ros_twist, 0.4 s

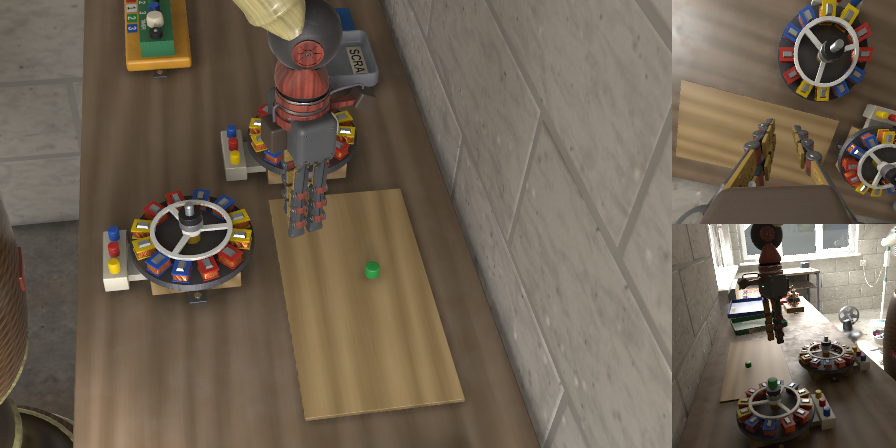R 569 -79 115, -1 1 -100, -21 98 1, 28. Camera 355 -916 984, 21 66 -72, 96 -26 4

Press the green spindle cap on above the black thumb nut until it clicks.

twist: {linear: {x: 0.175, y: -0.067, z: -0.089}, angular: {x: 0.01, y: -0.01, z: 0.11}}
gripper: {position: 0.028}
